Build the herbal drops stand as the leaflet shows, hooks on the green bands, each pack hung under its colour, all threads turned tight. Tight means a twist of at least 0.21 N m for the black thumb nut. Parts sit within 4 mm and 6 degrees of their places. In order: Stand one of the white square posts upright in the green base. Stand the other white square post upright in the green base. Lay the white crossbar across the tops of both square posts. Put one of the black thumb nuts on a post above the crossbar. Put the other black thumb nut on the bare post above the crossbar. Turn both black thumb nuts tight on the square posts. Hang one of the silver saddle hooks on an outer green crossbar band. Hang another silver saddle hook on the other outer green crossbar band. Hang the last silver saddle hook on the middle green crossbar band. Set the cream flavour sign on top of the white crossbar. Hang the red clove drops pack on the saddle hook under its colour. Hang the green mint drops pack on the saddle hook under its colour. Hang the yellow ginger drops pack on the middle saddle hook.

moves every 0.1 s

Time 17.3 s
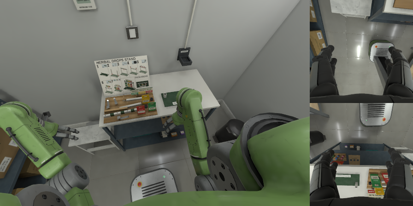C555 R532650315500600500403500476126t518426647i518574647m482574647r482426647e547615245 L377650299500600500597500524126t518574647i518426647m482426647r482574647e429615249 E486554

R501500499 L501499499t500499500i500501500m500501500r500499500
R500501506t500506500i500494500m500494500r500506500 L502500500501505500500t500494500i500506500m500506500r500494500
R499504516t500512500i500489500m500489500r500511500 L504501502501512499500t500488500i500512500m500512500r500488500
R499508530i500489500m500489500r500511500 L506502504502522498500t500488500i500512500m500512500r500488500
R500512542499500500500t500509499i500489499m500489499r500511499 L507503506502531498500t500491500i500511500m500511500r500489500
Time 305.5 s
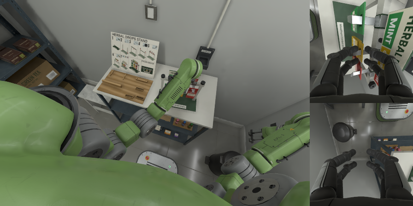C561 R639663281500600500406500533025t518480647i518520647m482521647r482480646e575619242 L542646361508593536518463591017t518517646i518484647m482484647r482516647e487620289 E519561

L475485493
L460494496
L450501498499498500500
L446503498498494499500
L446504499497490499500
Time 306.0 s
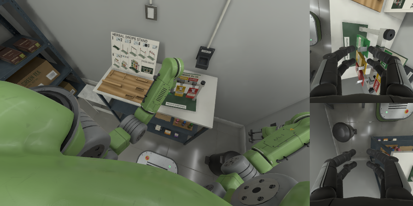C561 R639663281500600500406500533025t518480647i518520647m482521647r482480646e575619242 L520645360508593535513464592030t518523646i518477647m482477647r482523647e476623284 E519561

L446505499497488499500
L447507499497488499500
L447509498497488499500
L449510498497488499500
L451511499497489499500
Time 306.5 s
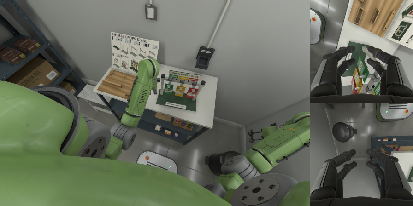C561 R639663281500600500406500533025t518480647i518520647m482521647r482480646e575619243 L493649359503595531492469595030t518523646i518477647m482477647r482523647e465626278 E519561

L458510499497491499500
L469508499498493500500
L481505499499495501500
L491502499
hold
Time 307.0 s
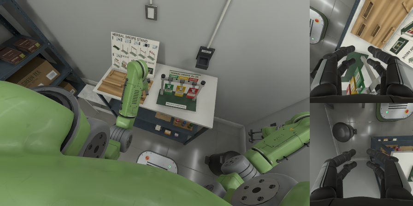C561 R639663281500600500406500533025t518480647i518520647m482521647r482480646e575619243 L481652359501596529483471594030t518523646i518477647m482477647r482523647e461627275 E519561

L499499499500500500500
hold
hold
hold
hold
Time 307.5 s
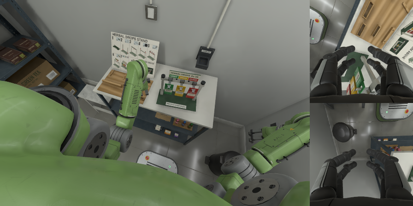C561 R639663281500600500406500533025t518480647i518520647m482521647r482480646e575619243 L481652359501596529483472594030t518523646i518477647m482477647r482523647e461627275 E519561

hold
hold
hold
hold
hold
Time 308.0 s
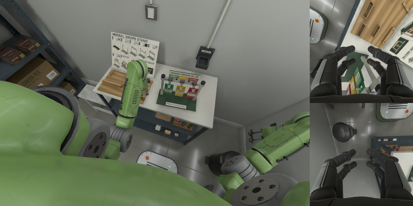C561 R639663281500600500406500533025t518480647i518520647m482521647r482480646e575619243 L481652359501596529483472594030t518523646i518477647m482477647r482523647e461627275 E519561

done
